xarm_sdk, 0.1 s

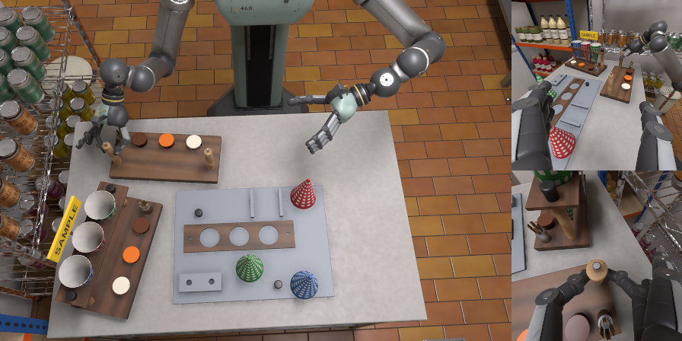R 497 -474 116, 63 -22 -74, -28 -96 4, 17, tips 0 -18 144, 23 86 142, 0 17 146, -23 78 145. L 512 83 260, 29 -90 -34, -96 -27 -9, 126, tips 0 76 145, 23 -74 147, 0 -74 147, -23 -74 147. Base. Camera 1059 -72 1255, -39 2 -92, 4 100 1
right.set_servo_cartesian([496.5, -473.8, 115.9, 176.6, -41.9, -13.8])
right.set_gripper_position(113)
right.move_thumb(0.0, -17.6, 144.0)
right.move_index(23.0, 86.1, 141.8)
right.move_middle(0.0, 16.9, 146.0)
right.move_ring(-23.0, 77.7, 144.8)
left.set_servo_cartesian([511.8, 83.2, 260.0, -164.9, -69.7, -88.4])
left.set_gripper_position(850)
left.move_thumb(0.0, 75.8, 144.9)
left.move_index(23.0, -74.1, 146.5)
left.move_middle(0.0, -74.1, 146.5)
left.move_ring(-23.0, -74.1, 146.5)
base.move(0.0, 0.0, 0.0)

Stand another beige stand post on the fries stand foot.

right.set_servo_cartesian([497.6, -473.5, 114.3, 177.0, -41.9, -14.2])
right.set_gripper_position(15)
right.move_thumb(0.0, 4.6, 133.6)
right.move_index(23.0, 86.2, 141.7)
right.move_middle(0.0, -18.2, 126.0)
left.set_servo_cartesian([512.2, 82.8, 259.8, -164.9, -69.6, -88.3])
